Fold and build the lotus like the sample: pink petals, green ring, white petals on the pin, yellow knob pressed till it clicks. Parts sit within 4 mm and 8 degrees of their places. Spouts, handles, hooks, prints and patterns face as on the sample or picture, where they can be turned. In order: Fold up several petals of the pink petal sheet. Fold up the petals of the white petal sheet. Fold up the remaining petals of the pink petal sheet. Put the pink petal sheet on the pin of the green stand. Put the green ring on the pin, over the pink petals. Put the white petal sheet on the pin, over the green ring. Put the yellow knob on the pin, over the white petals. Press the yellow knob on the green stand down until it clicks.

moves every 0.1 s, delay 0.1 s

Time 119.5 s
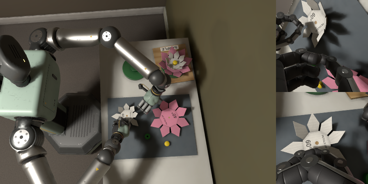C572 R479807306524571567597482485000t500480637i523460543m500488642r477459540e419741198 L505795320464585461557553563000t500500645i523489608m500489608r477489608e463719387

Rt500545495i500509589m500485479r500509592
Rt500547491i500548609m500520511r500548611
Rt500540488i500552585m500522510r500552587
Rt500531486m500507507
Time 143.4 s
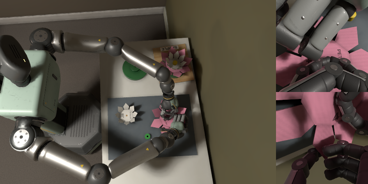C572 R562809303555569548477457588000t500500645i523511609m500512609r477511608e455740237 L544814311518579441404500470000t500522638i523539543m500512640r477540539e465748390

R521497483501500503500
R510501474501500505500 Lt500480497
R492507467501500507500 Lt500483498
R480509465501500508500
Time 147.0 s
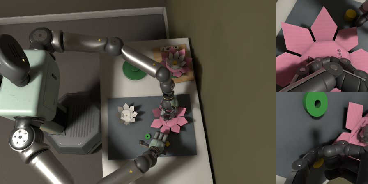C572 R529817280535583543520448583000t500500645i523511609m500512609r477511608e439738214 L544814311518579441404500471000t500522638i523539543m500512640r477540539e465747390

R504498512
R504496513 Lt500483498
R503490511
R503483510 Lt500482497
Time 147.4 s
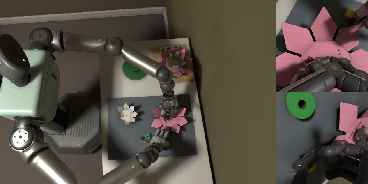C572 R531815285535583543520448583000t500500645i523511609m500512609r477511608e442738217 L544814311518579441404500471000t500522638i523539543m500512640r477540539e465747390

R503480512e506489507
R504481515e508490509 Lt500481496
R503488510e506493507
R500494502e502496502 Lt500481497
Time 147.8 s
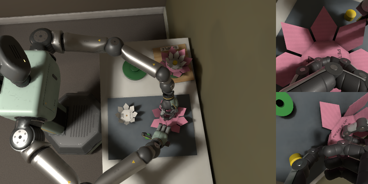C572 R533809289535583543520448583000t500500645i523511609m500512609r477511608e444734220 L544814311518579441404500471000t500522638i523539543m500512640r477540539e465747390

R494498488501502501500 Lt500480497
R489495478501504501500 Lt500483498
R481494485502509503500
R473495500503514504500
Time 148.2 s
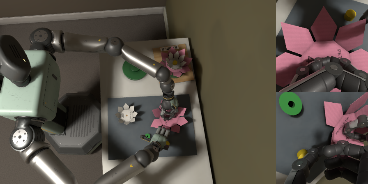C572 R527807283537583542529447579000t500500645i523511609m500512609r477511608e439734214 L544814311518579441404500471000t500522638i523539543m500512640r477540539e465748390

R470498509504516505500 Lt500480496
R471502512504516506500 Lt500480497
R475509516504516506500
R479515520504516506500 Lt500483498
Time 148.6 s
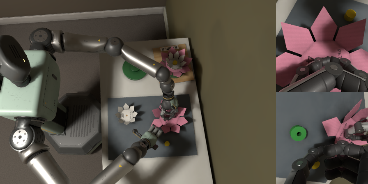C572 R515809289540584537552446566000t500500645i523511609m500512609r477511608e435736210 L544814311518579441404500470000t500522638i523539543m500512640r477540539e465748390

R481518521504516506500e508507507
R483518520503515505500e509506508 Le500500496
R490515513502509503500 Lt500480496
R498511508
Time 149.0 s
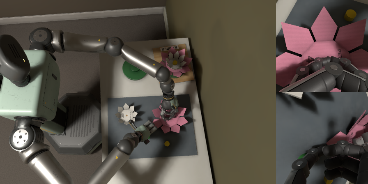C572 R510816295541585534565447554000t500500645i523511609m500512609r477511608e437739212 L544814311518579441404500471000t500523638i523539543m500512640r477540539e465747390

R505504506
R508501507500500500500 Lt500481498
R509498509 Lt500481497
R509496509 Lt500480497
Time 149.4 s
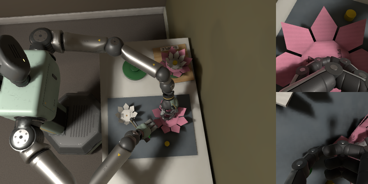C572 R513817298541585534566447554000t500500645i523511609m500512609r477511608e440740215 L544814311518579441404500471000t500522638i523539543m500512640r477540539e465747390

R508489507 Lt500483498
R508482505
R510480505
R511481506
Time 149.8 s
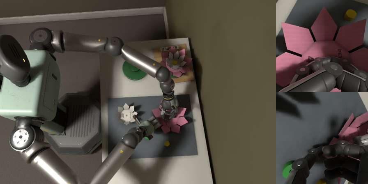C572 R517811300541585534566447554000t500500645i523511609m500512609r477511608e443737218 L544814311518579441404500470000t500523638i523539543m500513640r477540539e465747390

R507488505
R501495501
R488497495
R477493490e487494486
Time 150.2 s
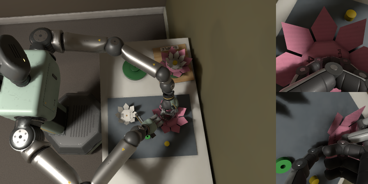C572 R516808300541585534566447554000t500500645i523511609m500512609r477511608e443736218 L544814311518579441404500471000t500523638i523539543m500513640r477540539e465747390

R477484489
R485477493
R493482498
hold
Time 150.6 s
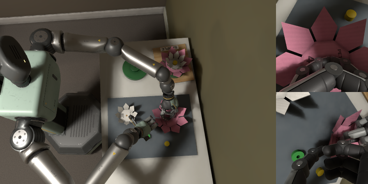C572 R511801297541585534566447554000t500500645i523511609m500512609r477511608e438732213 L544814311518579441404500470000t500523638i523539543m500513640r477540539e465748390

hold
hold
L497500501
L497498501
L498494501
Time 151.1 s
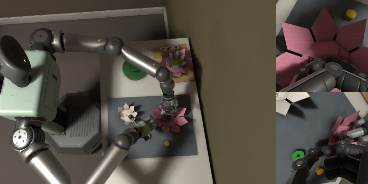C572 R511801297541585534566447554000t500500645i523511609m500512609r477511608e438732213 L544814311518579441404500470000t500523639i523539543m500513640r477540539e465748391

L498491501
L498490501
L498492501
hold
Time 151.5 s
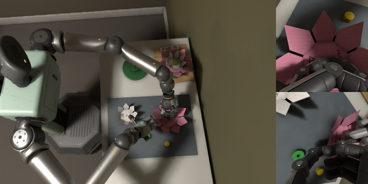C572 R511801297541585534566447554000t500500645i523511609m500512609r477511608e438732213 L544811311518579441404500470000t500524639i523539543m500513639r477540539e466746391

hold
hold
Rt500496501i500502504m500500503r500502505
Rt500478507i500517524m500509521r500517524
Rt500452507i500550536m500533537r500550536
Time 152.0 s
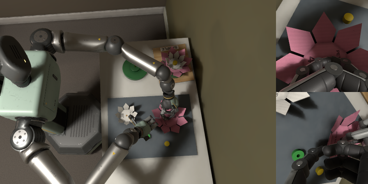C572 R511801297541585534566447554000t500499646i523512611m500512610r477512611e438732213 L544810311518579441404500470000t500524639i523539543m500513639r477540539e466746391

Rt500437502i500581520m500550535r500579521
Rt500440494m500553518r500574501
Ri500544489r500546489
Ri500518490m500517498r500519490
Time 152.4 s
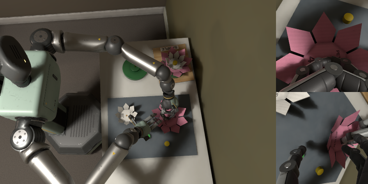C572 R511801297541585534566447554116t500434649i523591637m500568648r477595636e438732213 L544810311518579441404500470000t500524639i523539543m500513639r477540539e466746391

Rt500490496r500508493
Ri500506495
Rt500502499i500505496m500496500r500503497 L498497502
Rt500506500m500492500 L498492505
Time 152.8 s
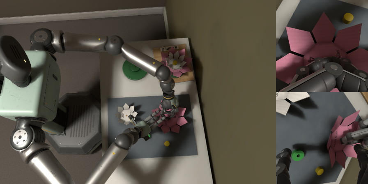C572 R511801297541585534566447554126t500425645i523599631m500573647r477599632e438732213 L544810311518579441404500470000t500524639i523539543m500513639r477540539e466746392

Rt500509500m500489500 L497485511500499499500
R499499501500501499500t500510500m500489500 L496477517500498499500e500489521
R499499501501501498500t500510500m500489500 L495470524500497499500
R499499501501501498500t500508500m500489500 L493466530500496499500
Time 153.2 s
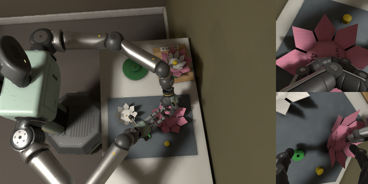C572 R511801297542584534565446553105t500437646i523603629m500559647r477599632e438732213 L543801318521579442405502468000t500524639i523539543m500513639r477540539e465742402

R499500501501502499500t500507500m500489500 L491470537500496499500
R500499501501502498500t500506499m500489500 L492474542500496499500
R499499501501502497500t500506499m500489500 L491482548500496499500
R499499501502503497500t500507499m500489500 L490490551500496499500e486498544
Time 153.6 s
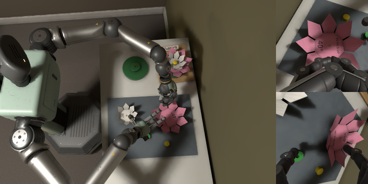C572 R511801297545582534565443550085t500444645i523603629m500546647r477599632e437733212 L540790336526578444408503462000t500524639i523539543m500513639r477540539e461740420

R499500501502503497500t500508500m500488500 L490494554500496499500
R499500501502503497500t500509500m500488500 L490495555500496499500
R500500501502503497500t500510500m500488500 L489497556501496499500
R500500500502503496500t500510500m500488500 L490496556501495499500
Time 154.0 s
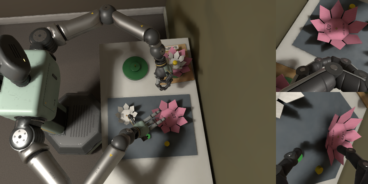C572 R511801298550579535565439545063t500452645i523603629m500533647r477599632e435734210 L536788359532578446411506456000t500524639i523539543m500513639r477540539e452740439

R500499500502504496500t500509500m500488500 L490496555500495499500
R499499501502504496500t500509500m500489500 L490496555500496499500e475497532
R499500502503503496500t500510500m500494500 L490496555500496499500
R500500500503504496500t500511500m500496500 L490496555501496499500
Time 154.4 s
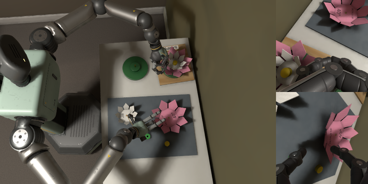C572 R512801298556575534564434541044t500461645i523603629m500522647r477599632e434737209 L533787380536578448413507450000t500524639i523539543m500513639r477540539e440740454

R500500500502504496500t500512500 L490497554501496499500
R500500500502503496500t500512500 L490496554500496499500
R499500500502503496500t500503499m500495498 L490496554500496499500
R499500500502503497500t500512496i500496503m500480492r500501499 L490496555501495499500
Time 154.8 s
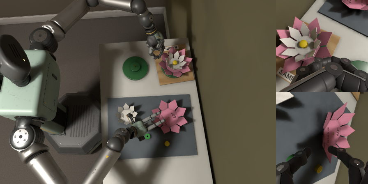C572 R512801298563570533561429534028t500474645i523603629m500519647r477599632e432739208 L528785407541577451417509444000t500524639i523539543m500513639r477540539e428740464

R500500501502502497500t500503500i500500501m500501500r500503497 L490497553501495499500
R500500500502502497500t500504500m500505501 L490501551500496499500e479498513
R499500500501502498500t500499501m500507503 L491506549500496499500e480498510
R499500500501502498500t500502501i500501499m500505502 L492511546501496499500
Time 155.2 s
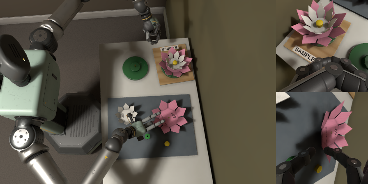C572 R512802299566567533560426531022t500478644i523602629m500517646r477598633e432740207 L524786430545577455421511439000t500524639i523539543m500513639r477540539e418740470

R499499500501501498500m500502501 L493516539501496499500
R499499499501501499500 L494518531501496499500
R500499499501501499500 L495515522
L496510514500499499500
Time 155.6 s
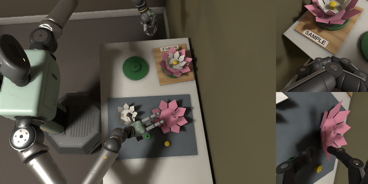C572 R512801299568565533559424528022t500479645i523603629m500518647r477598633e431741207 L522793444548577458425512435000t500524639i523539543m500513639r477540539e412741473

L497506507500499499500
hold
L499499499
hold
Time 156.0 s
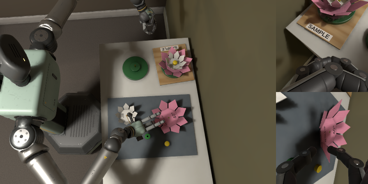C572 R512802299568565533559424528022t500479645i523603629m500519647r477598633e431741207 L522795447549576458425513435000t500524639i523539543m500513639r477540539e411742473

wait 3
R499499498 L500498497
hold
hold
R499499499 L499499499
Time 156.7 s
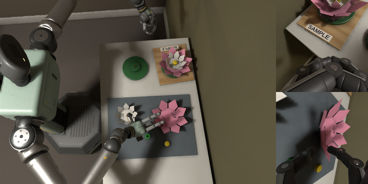C572 R512802298568565533559424528022t500479645i523603629m500519647r477598633e431741206 L522795446549576458425513435000t500524639i523539543m500513639r477540539e411742473

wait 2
R500500500
R501501501
R504504502
R507507503
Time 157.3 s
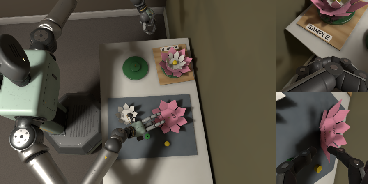C572 R514803299568565533559424528022t500479645i523603629m500519647r477598633e432742207 L522795446549576458425513435000t500524639i523539543m500513639r477540539e411742473

R509509504
R511511505
R512511506
R512512506
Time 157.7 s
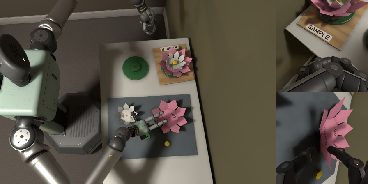C572 R518807301568565533559424529022t500479645i523603629m500519647r477598633e435744210 L522795446549576458425513435000t500524639i523539543m500513639r477540539e411742473

R511510505
R509508503
R506506502
R503504501 Lt500481498
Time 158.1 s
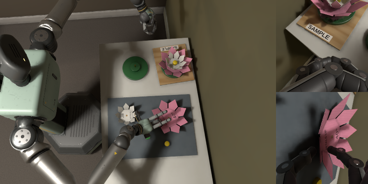C572 R523812303568565533559424528022t500479645i523603629m500519647r477598633e438747213 L522795446549576458425513435000t500524639i523539543m500513639r477540539e411742473

R501501501
hold
R499499499 Lt500481497
Lt500479496
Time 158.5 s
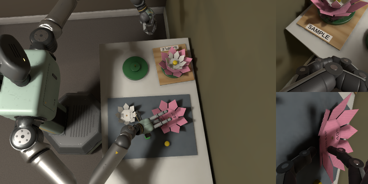C572 R523812304568565533559424528022t500479645i523603629m500519647r477598633e439747214 L522795446549576458425513435000t500528643i523539543m500531614r477540539e411742473

Rt500501500m500499500r500504496 Lt500479495
Rt500505500m500496500 Lt500482496m500468428
Rm500495500 Lt500484497
Rt500505500m500495500 Lt500483496
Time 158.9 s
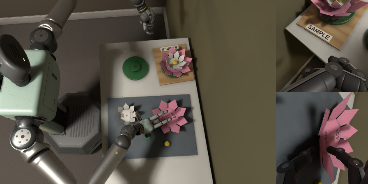C572 R523812304568565533559424528016t500482645i523603629m500516647r477598633e439747214 L522795446549576458425513435000t500520640i523539543m500527590r477540539e411742473

Rt500505500m500495500 Lt500483494m500476432
Rt500505500m500495500
Rt500505500m500495500 Lt500490495m500481454
Rt500505500m500495500 Lm500482466
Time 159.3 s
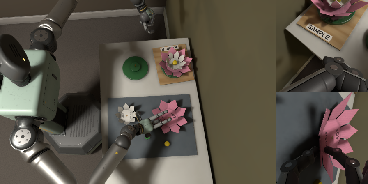C572 R523812304568565533559424528006t500487645i523603629m500511647r477598633e439747214 L522795446549576458425513435000t500510636i523539543m500515557r477540539e411742473

Rt500505500m500494500
Rt500505500m500495500 Lt500493497
Rt500503499i500500501m500496498r500504496 Lt500494499
Rt500506497i500497503m500490495r500502498 Lt500494499
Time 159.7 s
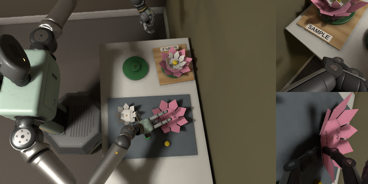C572 R523812304568565533559424528000t500491645i523603629m500507647r477598633e439747214 L522795446549576458425513435000t500509635i523539543m500515556r477540539e411742473

Rt500510495i500494505m500485492r500499501 Lt500495499
Rt500510495i500494505m500484492r500496503 Lt500494498m500483467
Rt500510495i500494505m500484492r500495504
Ri500494505r500494504 Lt500494497
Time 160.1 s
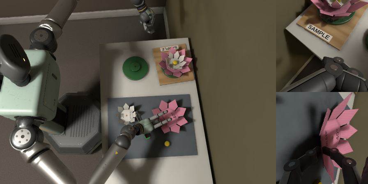C572 R523812304568565533559424528000t500492645i523597634m500506646r477594636e439747214 L522795446549576458425513435000t500509635i523539543m500515556r477540539e411742473

Ri500493505r500494504 Lt500494498
R499498499i500493505
R499496499501500499500i500493504r500495503
R498492499502500497500i500493504r500495503e497497496
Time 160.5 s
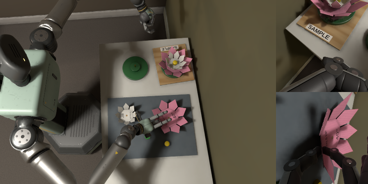C572 R523811304569565533558424528000t500492644i523589639m500506646r477588640e438747213 L522795446549576458425513435000t500509635i523539543m500515556r477540539e411742473

R498487499502500495500 Lm500483468
R496480501502500494500i500494503r500496502
R494474505503499494500i500494503
R490471512503497495500
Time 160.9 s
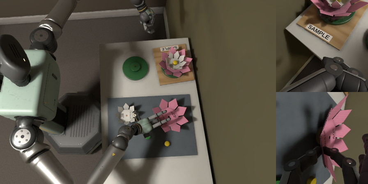C572 R522802305574557536551418525000t500492644i523581644m500506646r477583643e436746211 L522795446549576458425513435000t500509635i523539543m500515556r477540539e411742473

R487470518502495497500i500495502r500497501 Lt500494498
R483474526501494498500e507488508
R480481534500493499500
R476489540500492500500r500497501
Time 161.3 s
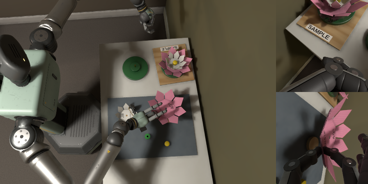C572 R514792318571555544546416529000t500492644i523577645m500506646r477580644e438741213 L522795446549576458425513435000t500509635i523539543m500515556r477540539e411742473

R474496543500492500500
R473500544500492500500e521500522
R472501545500492500500e521500526
R472500545500492500500e521501528
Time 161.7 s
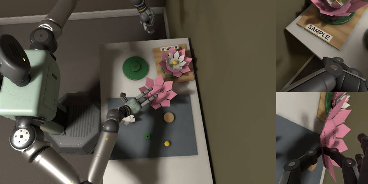C572 R503792338565555552543417535000t500492644i523577645m500506646r477578645e446741223 L522795446549576458425513435000t500509635i523539543m500515556r477540539e411742473

R471500546501492501500e521502530
R472501546501492501500e519501534
R472501545500492500500
R472502545500492499500
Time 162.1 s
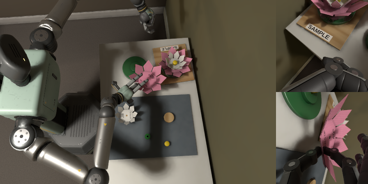C572 R492793356559555559539417539000t500492644i523577645m500506646r477578645e455742237 L522795446549576458425513435000t500509635i523539543m500515556r477540539e411742473

R473505543500492500500e515506536
R476507538500493500500e512507533
R481508532500494500500e509506528
R485508523501496500500
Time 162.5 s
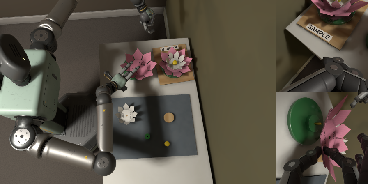C572 R482796373553555564535417543000t500492644i523577645m500506646r477578645e460744251 L522795446549576458425513435000t500509635i523539543m500515556r477540539e411742473

R490506514501497500500
R494504506
hold
hold
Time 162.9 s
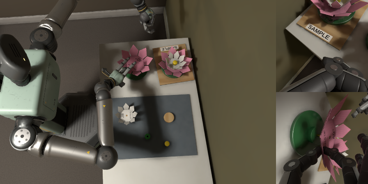C572 R479798377551555566534417543000t500492644i523577645m500506646r477578645e461747255 L522795446549576458425513435000t500508634i523539543m500515556r477540539e411742473

Lt500494497
Lm500483469
hold
R499501499
R499504499501500499500
R499507499501500498500
R499509499502500498500
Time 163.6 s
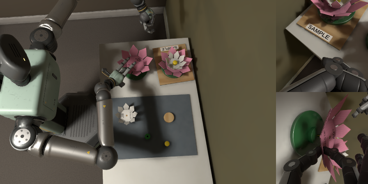C572 R480800377552554566533416543000t500492644i523577645m500506646r477578645e461749254 L522795446549576458425513435000t500508633i523539543m500515556r477540539e411742473

R499509499
R499508498501500499500
R499506499
R499504499
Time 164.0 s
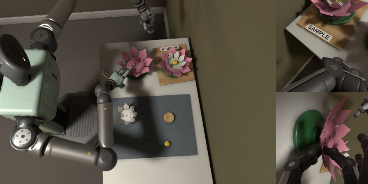C572 R479804377552552567532415542000t500492644i523577645m500506646r477578645e460752252 L522795446549576458425513435000t500508633i523539543m500515556r477540539e411742473

hold
R499499499
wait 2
R499500499
R499501499500499500500
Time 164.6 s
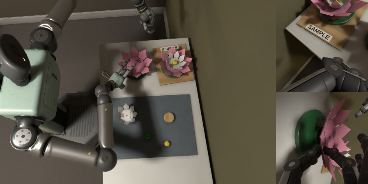C572 R479805377552552567532415541000t500492644i523577645m500506646r477578645e460753252 L522795446549576458425513435000t500508633i523539543m500515556r477540539e411742473

R499502499
R499503500498500502500
R499505501495500504500
R500505502493500506500e506488517
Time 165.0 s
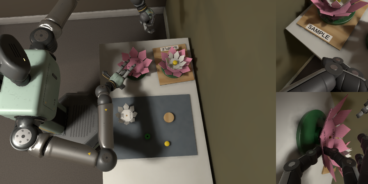C572 R479806377551555566533416543000t500492644i523577645m500506646r477578645e460752254 L522795446549576458425513435000t500508633i523539543m500515556r477540539e411742473

R500505502491500507500
R501504501491500506500
R501504500493500505500
R500502499496500504500
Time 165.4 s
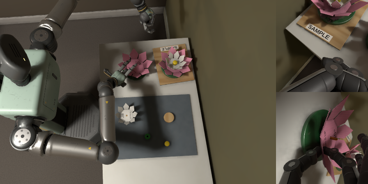C572 R480809378545568558541426554000t500492644i523577645m500506646r477578645e462747262 L522795446549576458425513435000t500508633i523539543m500515556r477540539e411742473

R499500499498500502500
hold
hold
hold
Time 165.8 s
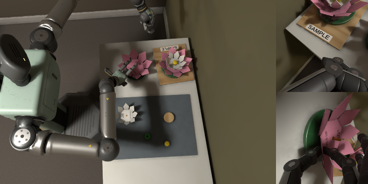C572 R480809378544570557542428555000t500492644i523577645m500506646r477578645e463747263 L522795446549576458425513435000t500508633i523539543m500515556r477540539e411742473

Rt500505498m500492496
Rt500501500m500499500
Rt500499500m500501500
hold
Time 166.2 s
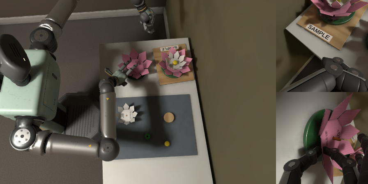C572 R480809378544570557542428555000t500491645i523577645m500508647r477578645e463746263 L522795446549576458425513435000t500508633i523539543m500515556r477540539e411742473

Rt500499499m500500499
Rt500499499m500501499
Rt500495500i500502499m500505500r500502499
Rt500490500i500512494m500510500r500512494
